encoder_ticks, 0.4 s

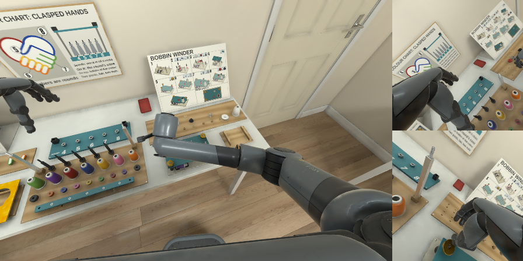R joints 44 16 -67 91 13 -73 66, 551 101 69, 0 0 -100, 97 24 0, 29, tips 12 27 122, 26 72 125, 6 72 125, -13 40 67. L joints 3 58 22 131 59 -96 24, 481 399 324, 0 1 -100, -100 -1 0, 96, tips 17 13 122, 29 -106 123, 6 -107 125, -18 -107 121. Torso joints 704. Base. Head -5 52. Camera 126 -8 646, 61 -5 -79, -9 -100 0
2553,2235,1284,3083,2199,1213,2797,29,12,27,122,26,72,125,6,72,125,-13,40,67,2077,2703,2301,3533,2715,961,2319,96,17,13,122,29,-106,123,6,-107,125,-18,-107,121,704,0,0,2048,1992,2639

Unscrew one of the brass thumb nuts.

2523,2246,1270,3136,2171,1185,2819,35,20,20,124,26,72,125,6,73,125,-13,40,67,2080,2704,2297,3532,2714,962,2321,96,17,13,122,29,-106,123,6,-107,125,-18,-107,121,704,0,0,2050,1990,2638
